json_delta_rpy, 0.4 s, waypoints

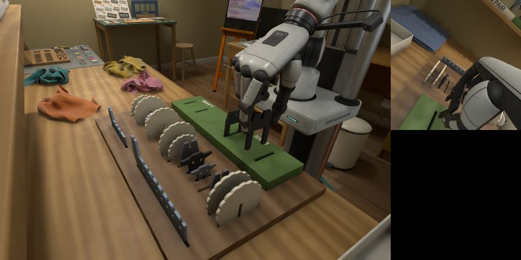R 554 276 158, 2 0 -100, 100 1 2, 37, tips 21 26 177, 21 106 178, 9 64 89, -14 60 80, -31 59 73. Camera 912 583 405, -45 -72 -52, -86 52 3

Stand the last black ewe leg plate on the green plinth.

{"arm": {"position": {"x": -36.4, "y": 1.3, "z": -27.7}, "rotation": {"roll": -0.2, "pitch": 0.7, "yaw": 0.1}, "grip": 0.16, "thumb": {"thumb_x": 1.2, "thumb_y": 19.7, "thumb_z": -3.1}, "index": {"index_x": 2.1, "index_y": -19.5, "index_z": -3.3}, "middle": {"middle_x": 0.0, "middle_y": 0.1, "middle_z": -0.1}, "ring": {"ring_x": -1.0, "ring_y": 1.7, "ring_z": -1.0}, "little": {"little_x": 0.4, "little_y": 0.0, "little_z": -0.2}}}
